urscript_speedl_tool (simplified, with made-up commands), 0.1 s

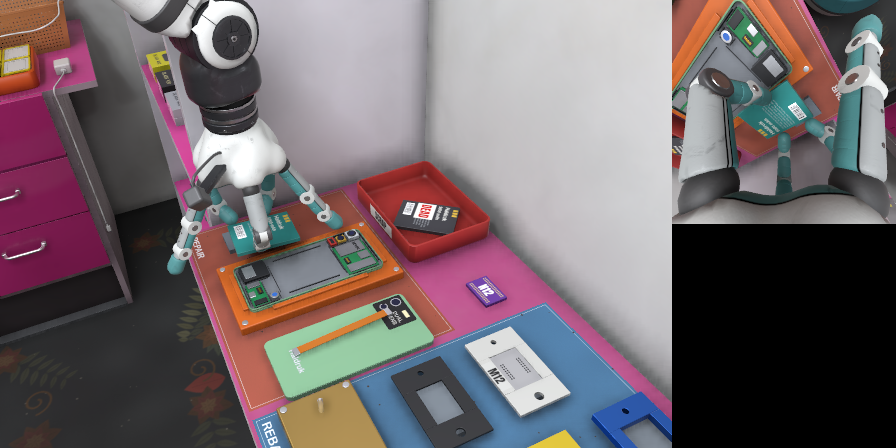R -132 447 569, 0 100 2, -34 -2 94, 56, tips 0 -35 137, 99 -32 140, 21 29 139, -21 29 139, -96 -31 143. Base. Camera 491, -4 62 79, 100 7 0

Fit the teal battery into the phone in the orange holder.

speedl(in_tool([-0.072, -0.117, 0.002, -0.08, -0.03, -0.10]), a=5)
rq_move(190)
set_thumb([0.000, 0.000, 0.000])
set_index([0.000, 0.000, 0.000])
set_middle([0.000, 0.000, 0.000])
set_ring([-0.016, -0.010, 0.005])
set_little([0.000, 0.000, 0.000])
set_base([0.000, 0.000, 0.00])
